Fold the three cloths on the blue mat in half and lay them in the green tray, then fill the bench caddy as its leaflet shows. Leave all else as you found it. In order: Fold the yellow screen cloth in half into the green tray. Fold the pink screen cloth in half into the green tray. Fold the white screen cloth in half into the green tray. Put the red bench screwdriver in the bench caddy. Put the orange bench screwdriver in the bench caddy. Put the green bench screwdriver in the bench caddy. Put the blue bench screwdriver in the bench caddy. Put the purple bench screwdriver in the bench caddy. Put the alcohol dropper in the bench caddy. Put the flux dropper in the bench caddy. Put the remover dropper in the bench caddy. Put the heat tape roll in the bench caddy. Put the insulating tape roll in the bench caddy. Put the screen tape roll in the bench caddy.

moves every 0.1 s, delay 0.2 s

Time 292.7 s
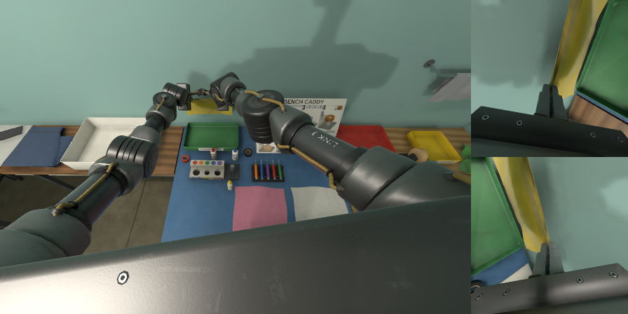C559 R486648423501571570501430571003e517576325 L443648424501571571499571429003e433597308

hold
L500500500
hold
hold
hold
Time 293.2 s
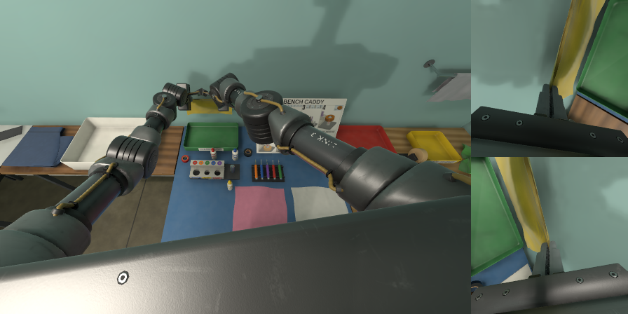C559 R486648423501571571501429571003e517576324 L442648424501571571499571429003e433597308

hold
hold
hold
hold
hold
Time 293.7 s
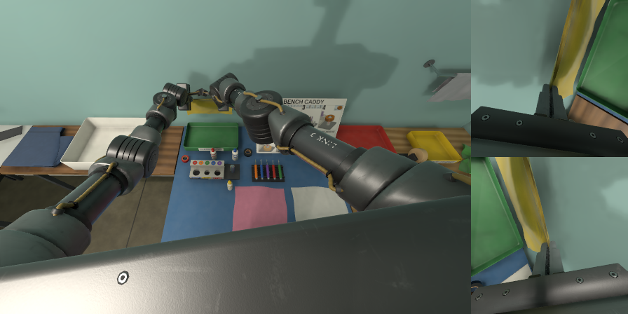C559 R486648423501571571501429571003e517576324 L442648424501571571499571429003e433597308

hold
hold
hold
hold
hold
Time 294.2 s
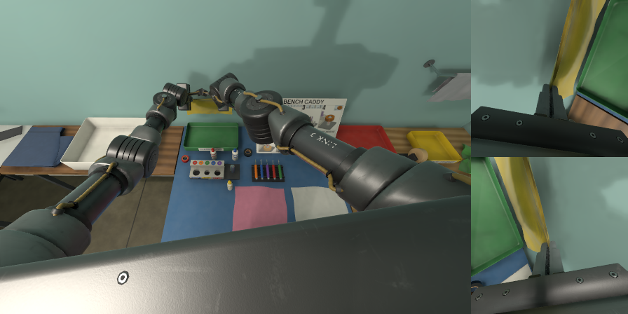C559 R486648423501571571501429571003e517576324 L442648424501571571499571429003e433597308

hold
hold
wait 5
R500504500e501503501 L500504500e502504500
R500510500e501510501 L500510500e502510500
R500518500e501517501 L500518500e501518500
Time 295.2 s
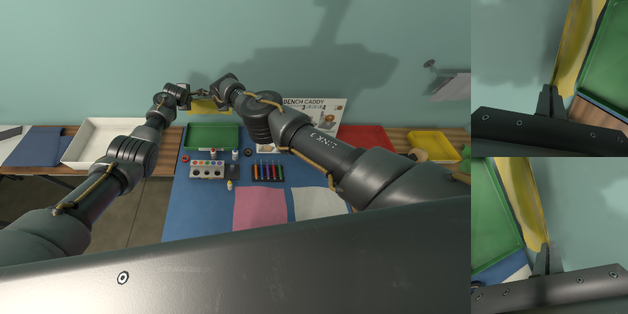C559 R486648423501571571501429571003e517576324 L442648424501571571499571429003e433597308

R500523501e501522500 L500524500e500521500
R500528501e502526500 L500528500e501521501
R500526500e502524500 L500525500e501519501
R501522499e501522500 L501521500e501520501
R500519500e500520500 L501519500e500521500
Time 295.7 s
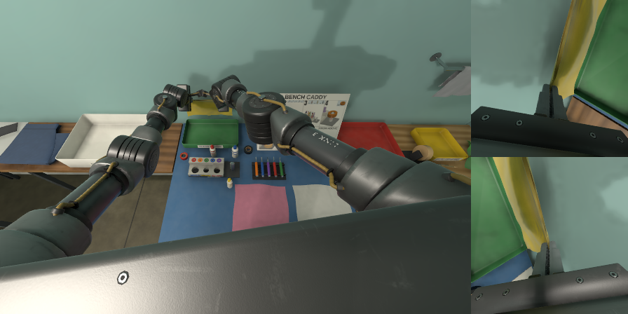C559 R486650423501571571501429571003e518579324 L442650424501571571500571429003e434597309

R500520500e499521500 L500520499e500522500
R500520500e499520500 L499520500e499521500
R500521500e500521500 L500522500e500521500
R500520500e500521500 L500520500e500522500
R500521500e500521500 L500520499e500522500
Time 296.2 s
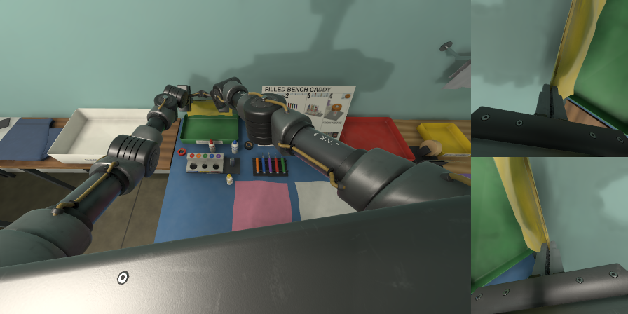C559 R486650423501571571501429571003e518577325 L442650424501571571499571429003e434596309

R500519500e500520500 L500519500e500521500
R500520499e500520500 L500520500e500521500
R500517500e498519500 L500518500e499522500
R500512500e497514500 L500512500e498521499
R500505500
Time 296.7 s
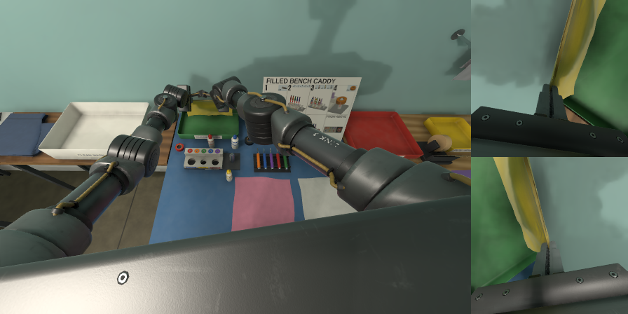C559 R486650423501570571501429570003e518577325 L442650424501571571499571429003e434596309

hold
hold
hold
hold
hold
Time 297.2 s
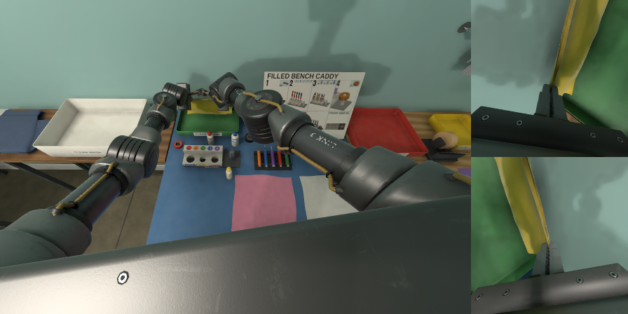C559 R486648423501570571501429570003e517576325 L442648424501571571500571429003e433597309

R500502498498500500500e505498504 L500502497498500500500
R501503494497500500500e509497507 L500504494497500501500
R501505491495500501500e511496508 L500506490495500501500
R502507488493500500500e509496506 L500507488494500501500
R501508487492500500500e507498504 L500508487493500500500
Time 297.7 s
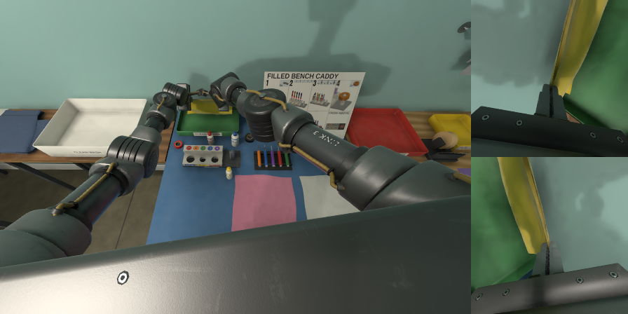C559 R486649422501572569501431572003e519575326 L443649423501572569499569428003e433597308

R500509486493500500500e502499501 L500509487493500500500
R501509487493500500500e496500498 L500510487493500500500
R501509488493500500500e491501495 L500510487492500500500
R500509488492500500500e492502494 L500510488492500500500
R500510487492500500500e497501498 L500509488492500500500
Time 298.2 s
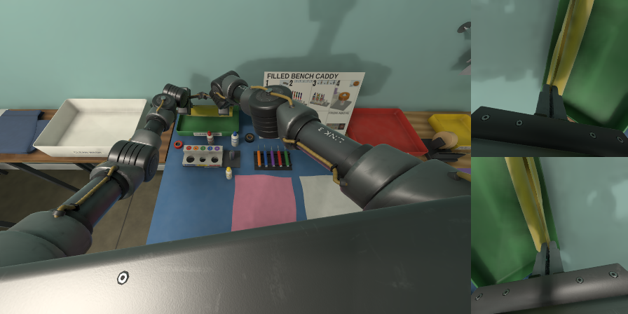C559 R487653416501580560501440580003e521575327 L443653416501580561499561420003e433600307

R501511487492500500500e503502501 L501510488493500500500
R501510488493500500500e506503502 L501510488492500501500
R501510489493500500500e507504502 L500511488492500501500
R500510488492500500500e506505501 L500510489492500500500
R500511488492500501500e505505501 L500511488492500500500
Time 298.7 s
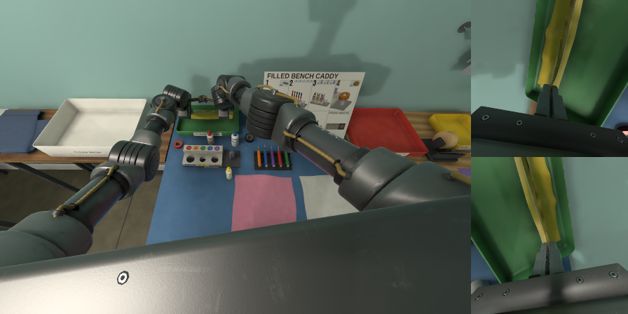C559 R487658410501587549501451587003e520575327 L443658410500587549499549413003e433599307

R500511488492500501500e504506500 L500509488492500500500
R501510489492500500500 L500510488492500500500
R501510488492500500500 L500510488492500500500
R500510488493500500500 L500510488492500501500
R499510488493500500500 L500510488492500501500
